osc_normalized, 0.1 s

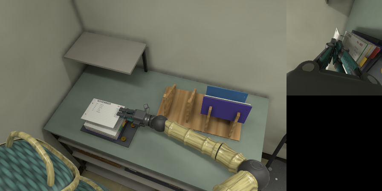R 620 190 140, -2 100 -4, -3 -4 -100, 3. Base. Camera 91 -293 1213, 51 31 -80, 39 -92 -11

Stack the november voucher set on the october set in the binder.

[-0.012, 0.008, -0.059, 0.019, -0.014, 0.002, 1.00, 0.000, 0.000, 0.000]
